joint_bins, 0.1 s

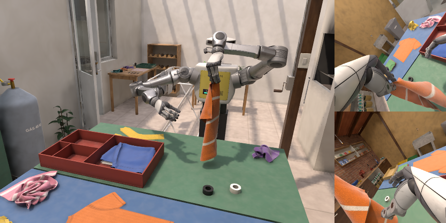R joints 40 66 -36 118 89 -26 66, 642 -146 1127, -10 94 -34, 99 11 0, 76, tips 11 5 134, 25 98 136, 7 96 135, -12 96 131. L joints 111 49 -70 109 81 -93 65, 624 43 1327, 6 22 -97, -97 25 -1, 0, tips 17 -38 134, 25 -54 136, 2 -52 135, -11 -50 131. Torso joints 749. Base. Camera 1872 161 1595, -90 -27 -34, -29 96 2

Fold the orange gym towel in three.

130 126 131 123 141 123 115 173 128 121 127 128 132 128 128 128 128 128 128 128 126 131 132 130 129 134 118 0 128 128 128 128 128 128 128 128 128 128 128 128 127 128 128 128
